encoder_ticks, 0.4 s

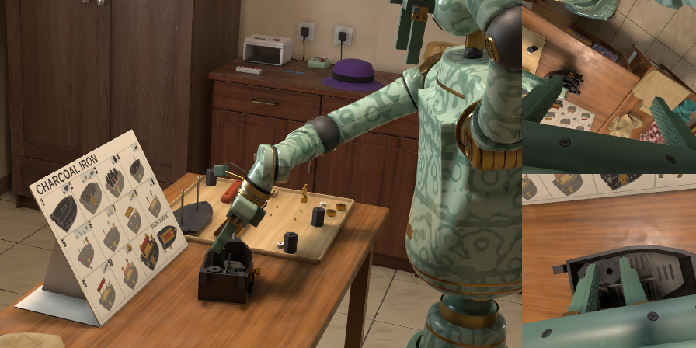R joints 66 6 -75 83 61 -96 -72, 556 39 878, 49 10 -86, -7 -98 -16, 26. L joints -5 131 74 110 -88 146 -172, 243 228 1352, 4 -1 -100, -1 100 -1, 110. Torso joints 324. Base. Camera 499 1714 1635, -1 -94 -33, -100 -1 6
2798,2120,1191,2997,2737,953,1227,26,1995,3539,2887,3297,1052,3710,92,110,324,0,0,2048

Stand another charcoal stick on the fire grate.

2777,2117,1174,2964,2693,1009,1206,22,1995,3539,2887,3297,1052,3710,92,110,324,0,0,2048
